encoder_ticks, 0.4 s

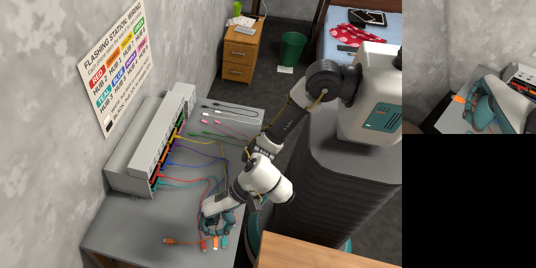R joints 14 23 124 -10 -106 85, 450 -394 983, 44 8 -90, 18 -98 0, 0, tips 17 35 107, 20 49 108, 7 45 62, -10 44 55, -22 42 50. Torso joints 338. Base. Camera 756 -344 1768, -62 -18 -76, -27 96 0
2208,2314,3464,1932,837,3010,0,17,35,107,20,49,108,7,45,62,-10,44,55,-22,42,50,338,0,0,2048

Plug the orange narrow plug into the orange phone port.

2209,2310,3466,1927,835,3006,0,18,46,101,21,39,100,7,45,63,-10,43,56,-22,42,50,338,-2,10,2012
